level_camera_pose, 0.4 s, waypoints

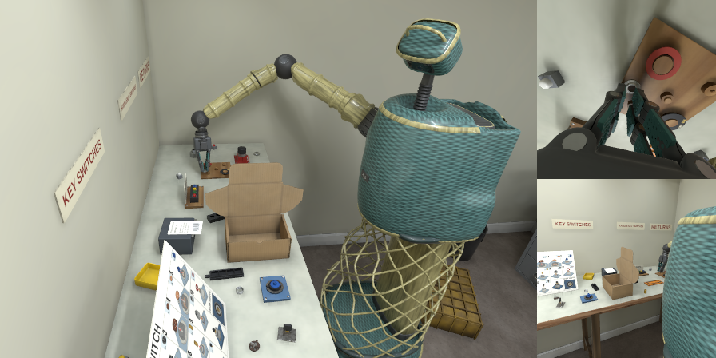R -271 813 1488, 9 96 -27, 95 0 32, 14. Base. Camera 850, 3 50 86, 100 -5 0
R432703622509596473595500532014 B500500500

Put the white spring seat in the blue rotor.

R429704621493596472598500478013
